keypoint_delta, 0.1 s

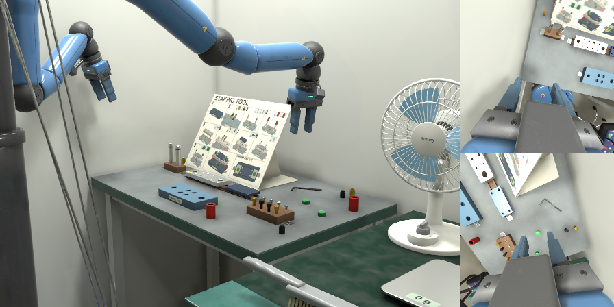R 211 292 1584, -8 98 16, 89 0 46, 40. L -419 222 1808, 26 94 23, 68 0 -73, 61. Base. Camera 511, 0 23 97, 100 0 0

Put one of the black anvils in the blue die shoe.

R503502501499500500499500500 L503500501500501500500501500 B517493497
